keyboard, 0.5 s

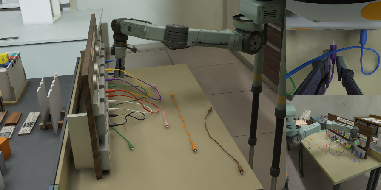R -162 655 1752, -11 99 -1, -10 0 100, 11. Base. Camera 723, -3 41 91, 100 7 0

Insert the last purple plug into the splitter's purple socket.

> a6 f2 x11
